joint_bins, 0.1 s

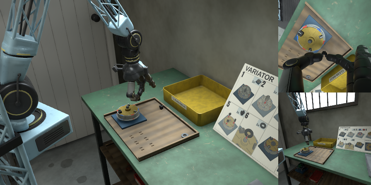R joints 23 20 7 130 -8 27 -24, 531 -145 104, 5 -3 -100, 97 25 4, 10, tips 0 -18 157, 30 108 170, 0 15 160, -30 110 169. Torso joints 465. Camera -338 -911 759, 66 58 -48, 62 -78 -9

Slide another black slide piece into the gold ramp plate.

126 126 123 134 125 123 136 0 128 128 128 128 128 128 128 128 128 128 127 128 128
